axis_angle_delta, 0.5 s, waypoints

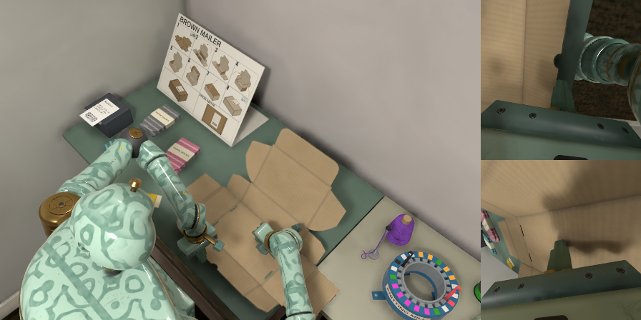R 481 -19 15, 14 58 -81, 6 -82 -57, 0. L 295 52 52, -4 -15 -99, -100 8 3, 0. Base. Camera -30 -419 1258, 45 43 -79, 69 -72 0

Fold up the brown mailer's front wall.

right position: -0.1 -0.1 -1.3; rotation: -0.88 0.47 0.13 1.0
left position: 7.3 -0.5 3.4; rotation: 0.94 -0.16 0.32 9.9
base: 0.0 0.0 0.0
